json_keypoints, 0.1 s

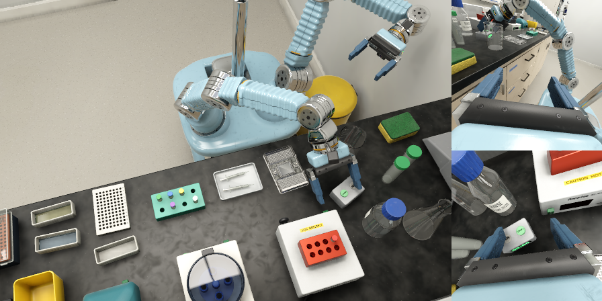R 629 68 968, 72 15 -68, 7 -99 -14, 94. L 271 312 974, 41 -89 -20, -91 -41 0, 94. Camera 907 -319 1912, -44 13 -89, 28 96 0
{"right": {"points": [541.9, 50.9, 1048.5, 625.0, 124.6, 975.7, 632.4, 12.0, 959.4]}, "left": {"points": [222.6, 419.1, 998.0, 219.4, 288.5, 974.0, 323.2, 335.8, 973.9]}}

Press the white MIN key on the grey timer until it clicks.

{"right": {"points": [543.1, 51.8, 1049.3, 626.0, 124.9, 975.5, 633.4, 12.2, 960.2]}, "left": {"points": [223.0, 419.2, 997.9, 220.0, 288.6, 973.8, 323.7, 335.9, 973.8]}}
